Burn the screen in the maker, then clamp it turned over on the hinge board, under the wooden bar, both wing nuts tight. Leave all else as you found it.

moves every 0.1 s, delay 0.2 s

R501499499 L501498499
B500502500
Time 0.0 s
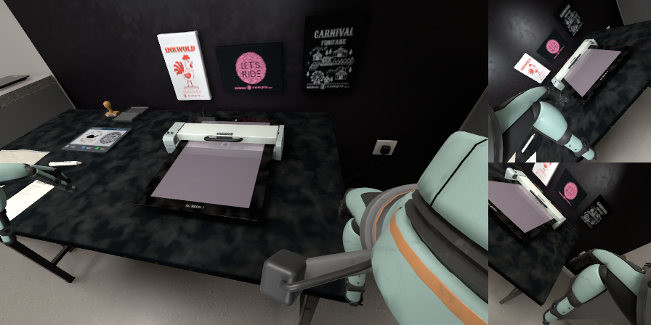C541 R524561279500600500529500596080t513490603i518589604m503590605e591510253 L412561300500600500471500404081t513510603i518411604m503411605e362555231 E518522

B502507501
R499498499 B504514501
L498500500 B505521502
B507528503
B508535503
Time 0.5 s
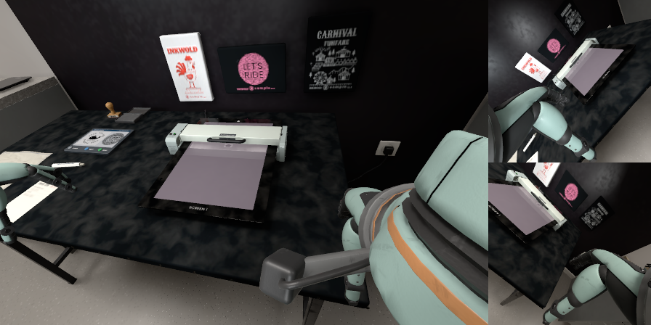C541 R523562279500600500529500596080t513490603i518589604m503590605e591510253 L412560300499600500471500404081t513510603i518411604m503411605e363555231 E518522

B510541503
B511546504
B512551505
B513556505
B514560505
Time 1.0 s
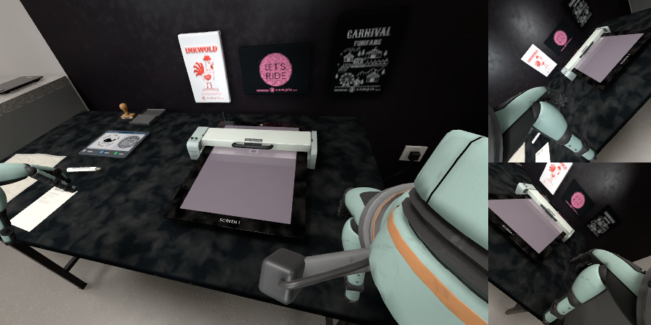C541 R523561279500600500529500596080t513490603i518589604m503590605e593510252 L412561300500600500471500404081t513510603i518411604m503411605e365555230 E518522

B515562505
B516565506
B516567506
B516568506
B516568506
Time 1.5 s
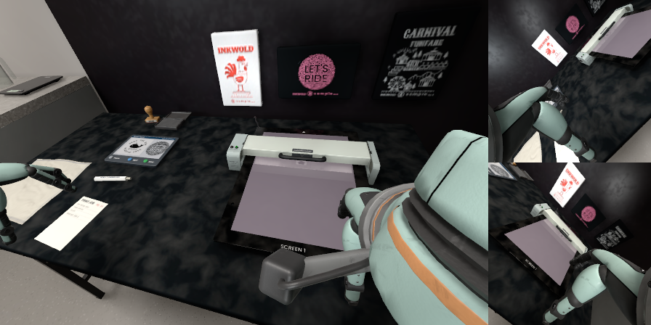C541 R523561279500600500529500596080t513490603i518589604m503590605e594510251 L412561300500600500471500404081t513510603i518411604m503411605e366555229 E518522

B516568506
B516567506
B516564506
B515561506
B514559505
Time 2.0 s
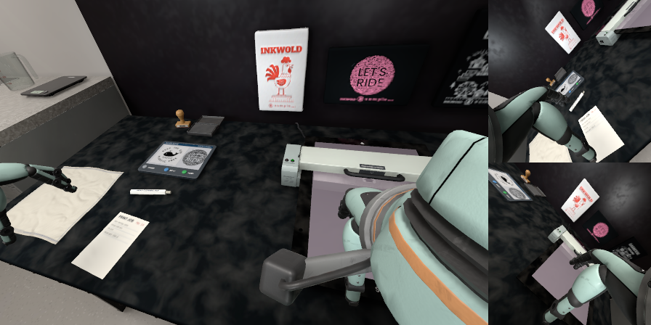C541 R524561279500600500529500596080t513490603i518589604m503590605e595510251 L412561300500600500471500404081t513510603i518411604m503411605e366555229 E518522

B513555505
B512550505
B510544504
B509539503
B508533503
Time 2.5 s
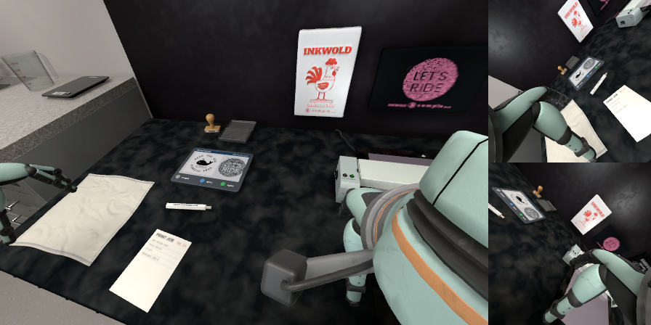C541 R524561279500600500529500596080t513490603i518589604m503590605e595510251 L413561299500600500471500404081t513510603i518411604m503411605e365554229 E518522

B507526502
B505519502
B503513501
hold
hold
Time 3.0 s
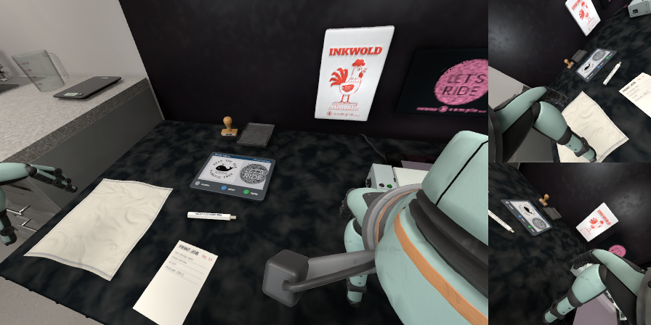C541 R524561279500600500529500596080t513490603i518589604m503590605e593510252 L413561299500600500471500404081t513510603i518411604m503411605e364554230 E518522

hold
hold
hold
hold
hold
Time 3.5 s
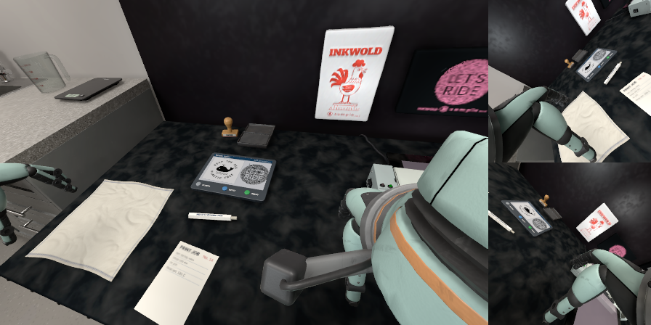C541 R524561279500600500529500596080t513490603i518589604m503590605e591510254 L412561300500600500471500404081t513510603i518411604m503411605e362555231 E518522

hold
hold
R500496498 L500495498e499495498
R500490498e499486493 L500490498e499486496
R500484497501500500500e498476488 L500484497501500500500e498478494
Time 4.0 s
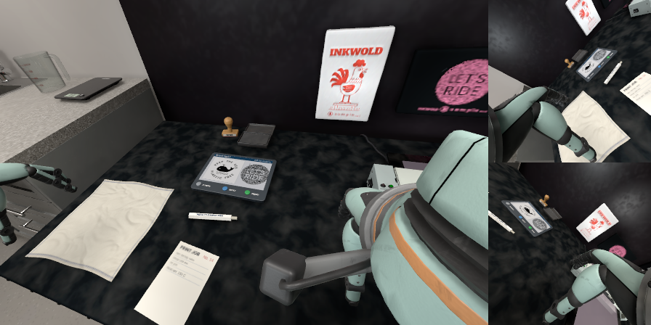C541 R524561279500600500529500596080t513490603i518589604m503590605e591510253 L412561300500600500471500404081t513510603i518411604m503411605e362555231 E518522

R500479497e498473487 L500479496e497472493
R500476497e498472487 L500476497e498468496
R501473498e498471486 L501473499e498467498
R501476499500500500500e498474489 L501475499e498470498
R501478500e498475490 L501477499e498472497
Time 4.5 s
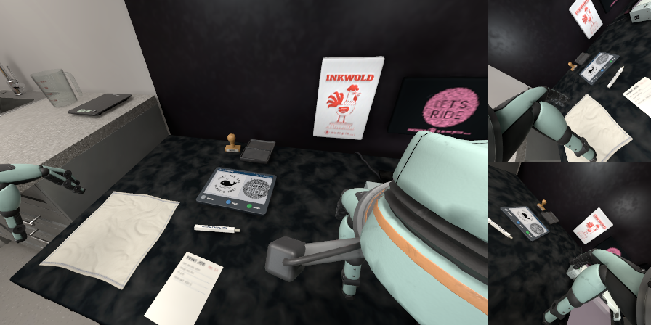C538 R525563285500600501529499596080t513490603i518589604m503590605e592509254 L414562306500600501471501404081t513510603i518411604m503411605e363554235 E518522

R501481499e498477491 L501480499e498473497
R501480499e498478492 L501480499e498475498
R501479499e497477492 L501478499e498474498
R501479499e497477492 L501477499501500500500e498472497
R500480499e497478493 L500479499e498474497
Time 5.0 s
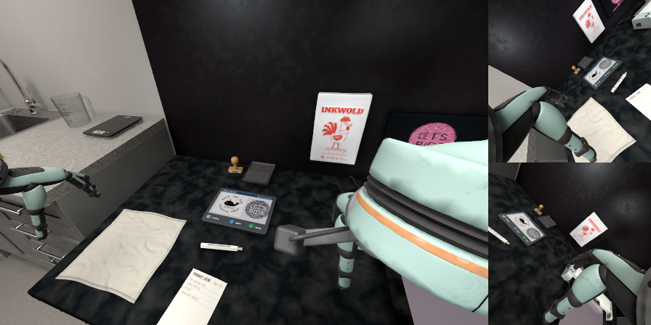C534 R529567294500600500530499595080t513490603i518589604m503590605e594510255 L417566315500600501470501405081t513510603i518411604m503411605e365554243 E518522

R501480499e497478493 L501480499e499474498
R501479499e498478493 L501479499500500500500e499474499
R501479499e497478493 L501478499e499474499
R501479499e497478493 L501478499e499475500
R501480499e497479494 L501480499e499476499
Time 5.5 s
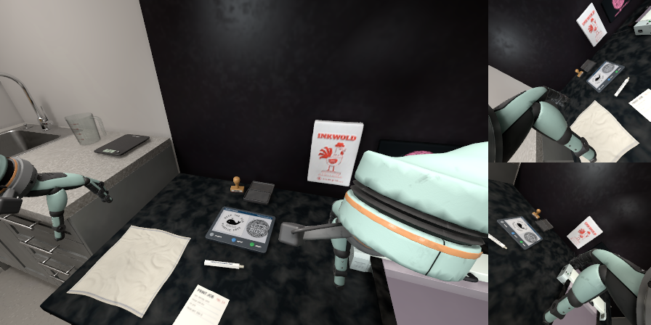C530 R531571301500600500530499595080t513490603i518589604m503590605e595512258 L420570324500600501470501405081t513510603i518411604m503411605e367554250 E518522

R501480499e497479494 L501479499500500500500e499475499
R501482499e497480495 L501481499e500476500
R501481499e497480495 L501481499e500477500
R501480500e497480495 L501480499e500477500
R501482500e497480496 L501481499500500500500e500479501
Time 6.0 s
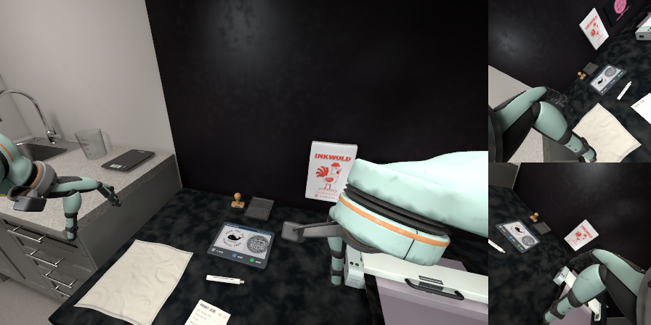C528 R533573308500600500530499595080t513490603i518589604m503590605e595513261 L422573330500600500470501405081t513510603i518411604m503411605e368554256 E518522

R501486499e497481498 L501485499e499480500
R501490499500500500500e497486499 L501490499e500484499
Re498493499 Le500494501
R501499499 L501498499500500500500
L501497500
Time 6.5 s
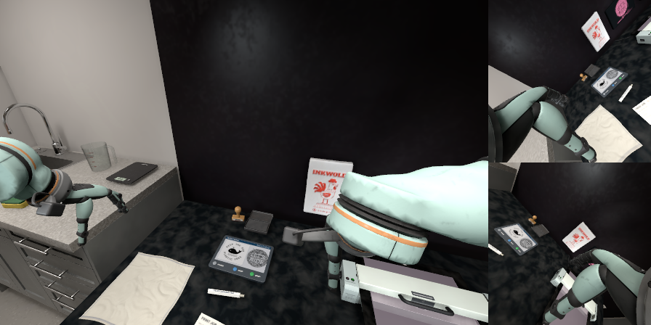C526 R535577313500600500530500595080t513490603i518589604m503590605e595513264 L424577335500600500470500405081t513510603i518411604m503411605e369553260 E518522

hold
hold
E499501
E489517
E469545
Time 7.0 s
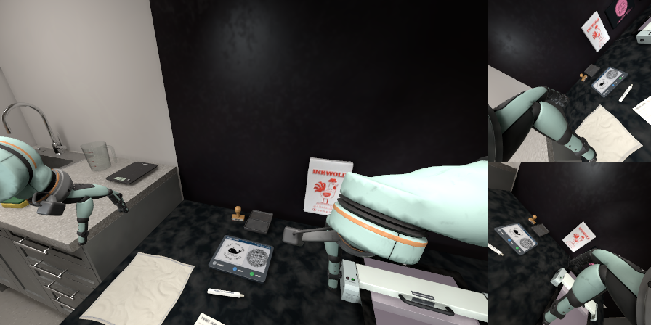C526 R535577313500600500530500595080t513490603i518589604m503590605e595513263 L424576335500600500470500405081t513510603i518411604m503411605e369553260 E518522

E449574
E439589
E444582
E462556
hold
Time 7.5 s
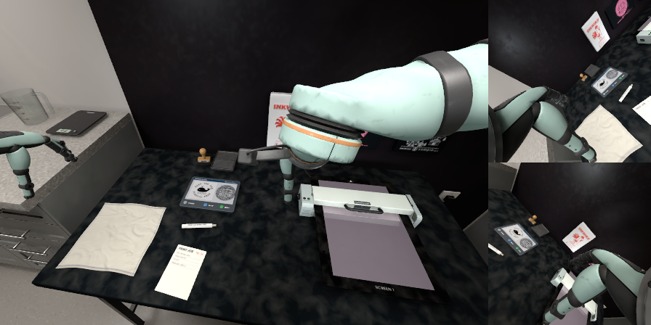C544 R516570321500600500509500600080t513490603i518589604m503590605e585505285 L403569319500600500490500400081t513510603i518411604m503411605e365546234 E506540

hold
R501498499499500500500
hold
hold
hold
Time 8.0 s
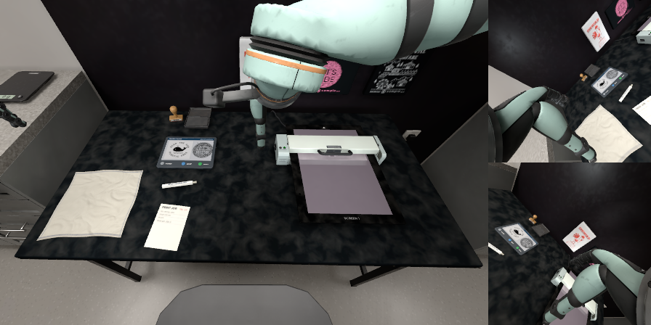C552 R507566324500600499500501600080t513490603i518589604m503590605e579502295 L394566311500600500500500400081t513510603i518411604m503411605e365543223 E500548

hold
R500500498499500502500
R495503495496501504500
R489507491491502508500e499510507
R482511488486503513500e500516510
R474513483481505519500e501523513
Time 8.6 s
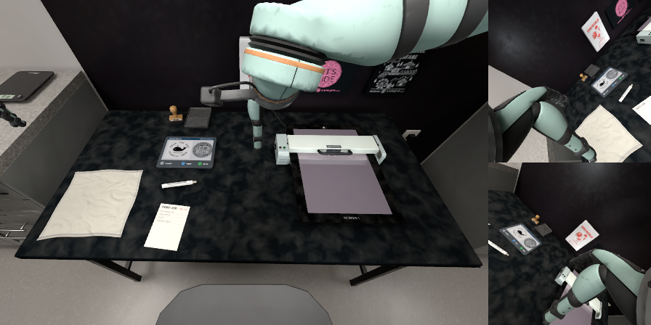C552 R504568322496600495500505600080t513490603i518589604m503590605e579504296 L394566311500600500500500400081t513510603i518411604m503411605e365543223 E500548

R467512479475508524500e502530515
R462506477468511528500e503537516
R458498476462514532500e505545516
R456485481457518536500e506551514
R457472492450523539500e507559511
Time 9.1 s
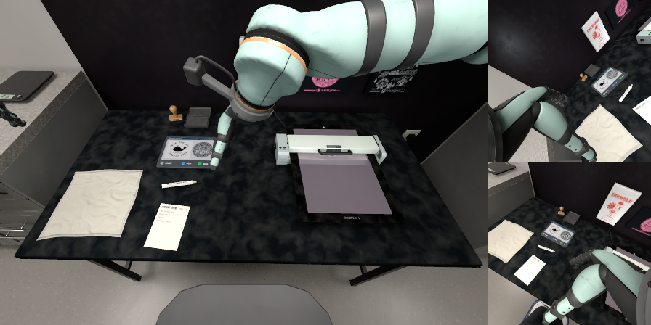C552 R485573311453576455503552585080t513490603i518589604m503590605e579517303 L394566311500600500500500400081t513510603i518411604m503411605e365543223 E500548

R465460509442528541500e506567507
R479452532436532543500e509572500
R501452559431534544500e510576492
R528461585426535546500e510577483
R559481603424535548500e510578474
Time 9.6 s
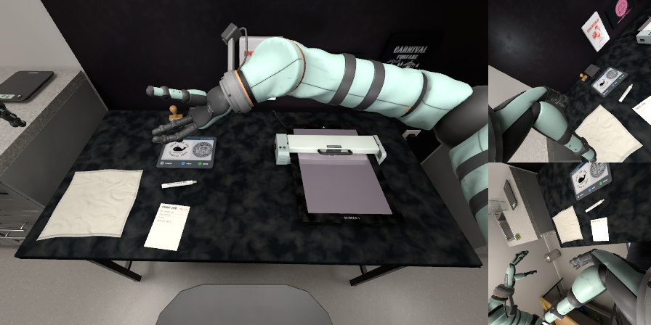C552 R465550317410468471466594504080t513490603i518589604m503590605e582549307 L394566311500600500500500400081t513510603i518411604m503411605e365543223 E500548

R590509610425534549500e510575465
R617542605427534551500e509570457
R635573588429534552500
R642597563431535552500
R630601536437534550500
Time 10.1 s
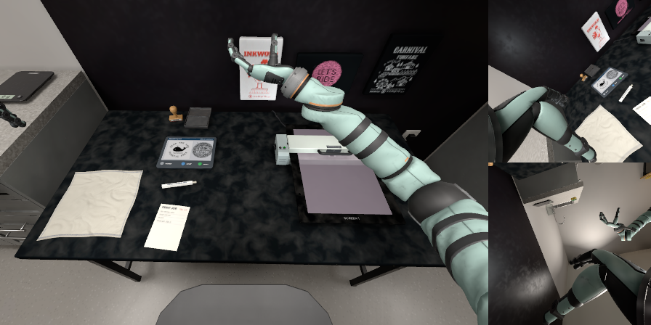C552 R512555378481460590403491476080t513490603i518589604m503590605e589588292 L394566311500600500500500400081t513510603i518411604m503411605e365543223 E500548

R602585512446531544500e497526474
R572563498456526536500e494515487
R550544491463522530500e495506496
R536530488469519525500e496501502
R527521485473517522500e498499504
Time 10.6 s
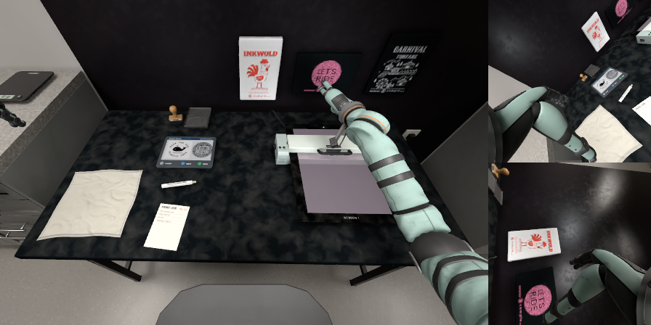C552 R569603390522563574449443564080t513490603i518589604m503590605e591604275 L394566311500600500500500400081t513510603i518411604m503411605e365543223 E500548

R522515484477515519500e498497505
R517512484480513515500e498497504
R513509484483511512500e499497504
R510506486486509509500
R507503489490507507500
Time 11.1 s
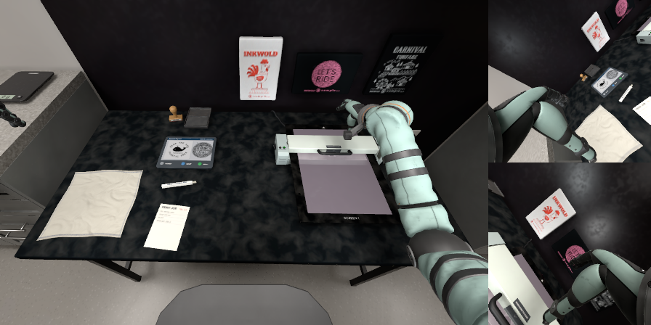C552 R581616381507594532489469594080t513490603i518589604m503590605e591604276 L394566311500600500500500400081t513510603i518411604m503411605e365543223 E500548

R505502492493505505500
R503500495496502502500
hold
R501498499500500500500
hold
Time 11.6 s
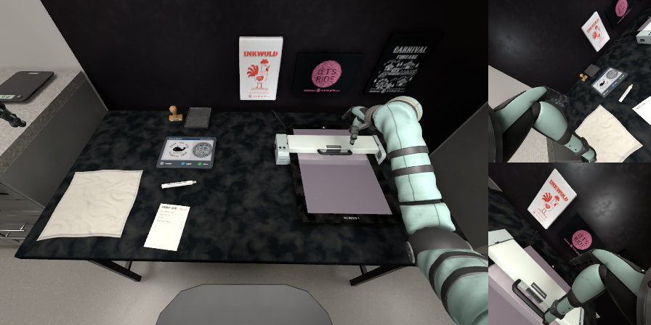C552 R584618376500598517500483598080t513490603i518589604m503590605e590604277 L394566311500600500500500400081t513510603i518411604m503411605e365543223 E500548

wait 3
R501498498
hold
R501498498
hold
hold
R501514499t500502501i500498501m500498500
R501530499t500505501i500495501m500495500
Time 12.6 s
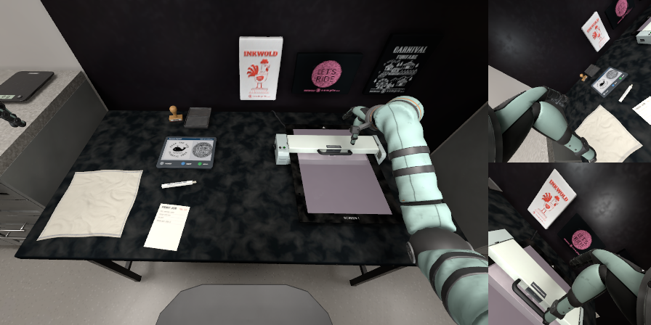C552 R584618376500598517500483598080t513490603i518589604m503590605e591604277 L394566311500600500500500400081t513510603i518411604m503411605e365543223 E500548

R501533499m500495500
R500529499500500501500t500505500i500494500m500495500
R500520499t500506500i500495500m500495500
R501512499t500506500i500495500m500495500
R501505499t500506500i500495500m500495500
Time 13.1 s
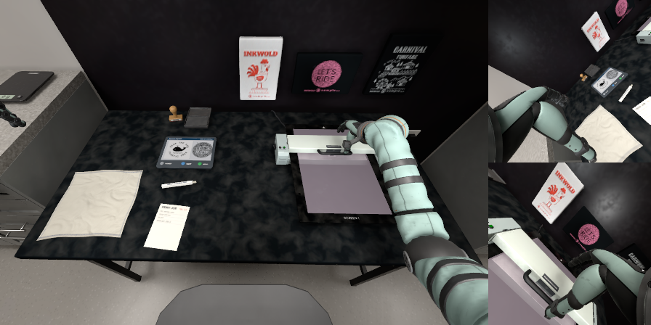C552 R584633376499599517501483599074t513496604i518582605m503584605e589606274 L394566311500600500500500400081t513510603i518411604m503411605e365543223 E500548

R500501499t500506500i500495500m500495500
Rt500506500i500495500m500495500
Rt500506500i500495500m500495500
Rt500506500i500495500m500495500
Rt500505500i500495500m500495500
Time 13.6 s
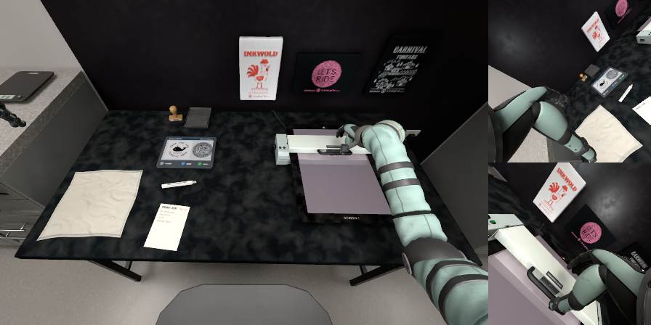C552 R584635376500598517501483598058t513505604i518574605m504576605e589607273 L394566311500600500500500400081t513510603i518411604m503411605e365543223 E500548

Rt500505500i500495500m500495500
Rt500505500i500495500m500495500
Ri500495500m500495500
Rt500504500i500495500m500495500
Rt500504500i500495500m500495500
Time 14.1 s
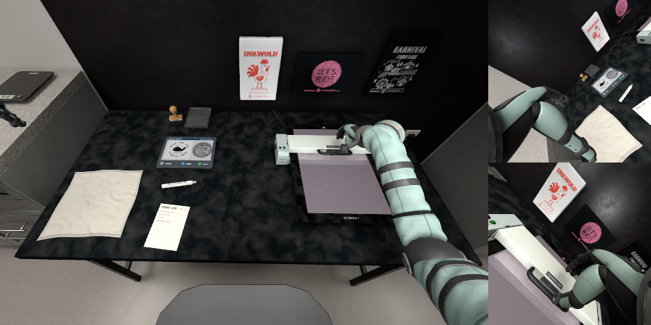C552 R584635376499598517501483598043t513512604i518567605m504569605e589607273 L394566311500600500500500400081t513510603i518411604m503411605e365543223 E500548

Ri500495500m500495500
Rt500503500i500495500m500495500
Rt500504500i500495500m500495500
Ri500495500m500495500
Rt500504500i500495500m500495500
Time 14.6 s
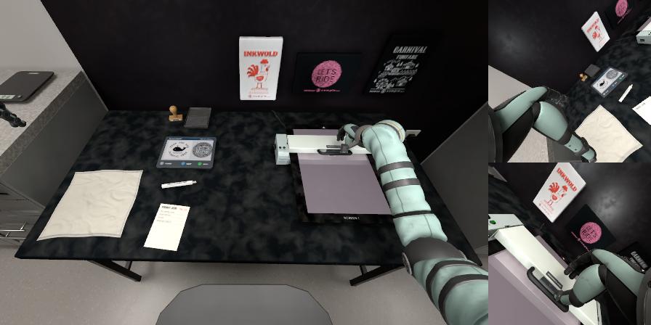C552 R584635376499598517501483598031t513517604i518559605m504561605e589607273 L394566311500600500500500400081t513510603i518411604m503411605e365543223 E500548

Rt500504500i500495500m500495500
Rt500504500i500495500m500495500
Rt500504500i500495500m500495500
R502508500t500504500i500495500m500495500
R503522500500501500500t500504500i500494500m500495500
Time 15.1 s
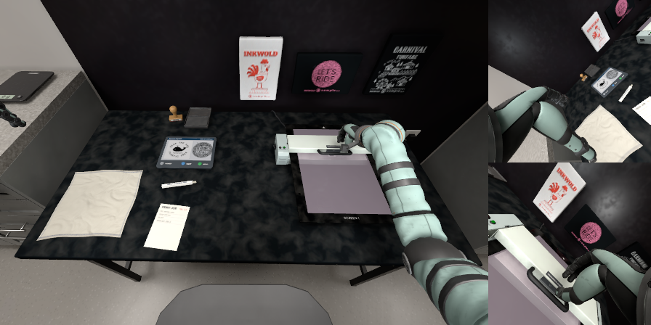C552 R584635376499598517501483598018t513522604i517552605m504554605e589607273 L394566311500600500500500400081t513510603i518411604m503411605e365543223 E500548

R503526500t500504500i500494500m500495500
R503521500t499505500i500494500m500495500
R502513500t499505500m500495500
R501507499t500505500i500497499m500495500
R500503499t500505500m500499500
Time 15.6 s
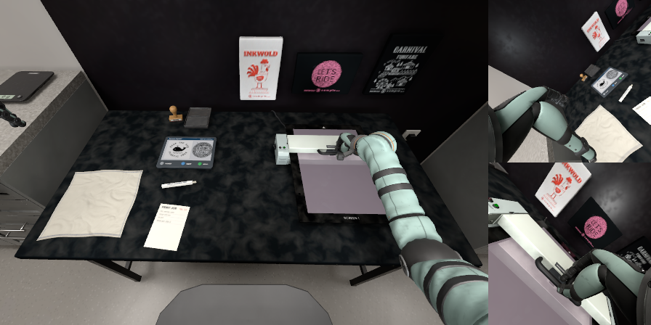C552 R585646376500599517501483599004t513528605i518544606m504546606e588608273 L394566311500600500500500400081t513510603i518411604m503411605e365543223 E500548

R500503498t500505500
R500504498t500505500
R500504498t501507497i500496498m500495498
R501504498
R501505498t501507497i499494498m500494498
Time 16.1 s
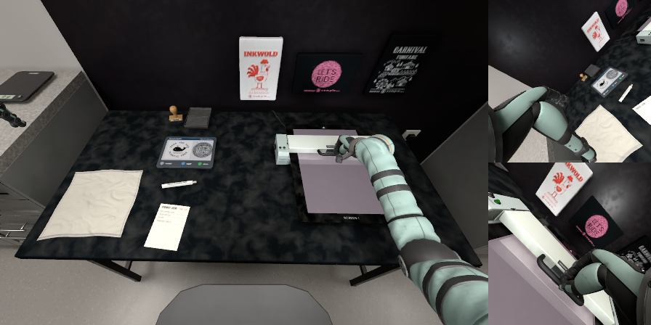C552 R585648377500598518501482598000t512533605i518543605m504546606e587608273 L394566311500600500500500400081t513510603i518411604m503411605e365543223 E500548

hold
hold
R501503498
hold
hold
L505502504500500493500t500497501i500503501m500503500
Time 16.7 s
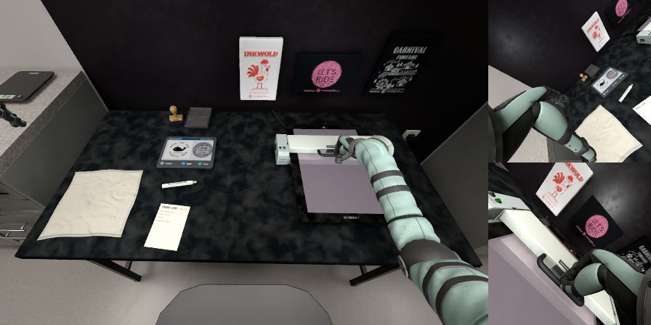C552 R585648377500598518501482598000t512535604i517541605m503545606e587608273 L394566311500600500500500400081t513510603i518411604m503411605e365543223 E500548

L509506509499500485500t500492501i500509501m500509500
L511508511500500482500t500488501i500511501m500512500
L511507511500500482500t500488500i500512500m500512500
L511507510500500482500t500489500i500510500m500512500
L511508510501500482500t500489500i500511500m500512500
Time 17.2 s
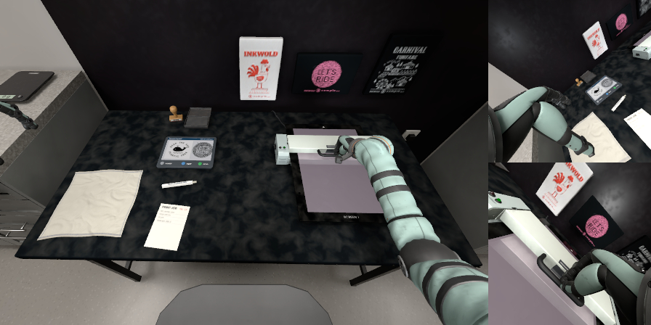C552 R585648377500598518501482598000t512534604i517541605m503544606e587608273 L397569315518598500500500400072t513503605i518420606m504418605e365544224 E500548

L511508511501500482500t500487500i500511500m500512500
L511508511500500482500t500493500i500507500m500507500
L511508511500500482500t500490499i500505499m500503499
L510509510500499483500t500500499i500502500m500502500
L510509509498498484500t500497500i500503500m500503500
